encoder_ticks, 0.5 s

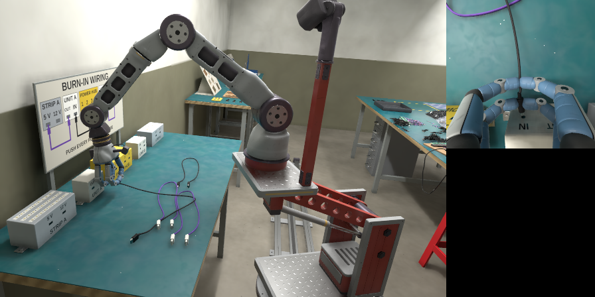R joints 2 49 94 5 49 -74, 840 -8 42, -19 7 -98, 38 93 -1, 0, tips 18 -7 132, 18 6 133, -18 10 129, -18 -11 130. Torso joints 409. Base. Camera 728 1077 570, -23 -91 -34, -97 22 6
2075,2600,3114,2100,2607,1211,0,18,-7,132,18,6,133,-18,10,129,-18,-11,130,409,0,0,2048

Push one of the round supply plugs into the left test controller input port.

2072,2592,3129,2096,2584,1224,0,18,13,115,18,-24,107,-18,-14,111,-18,15,111,409,0,0,2048
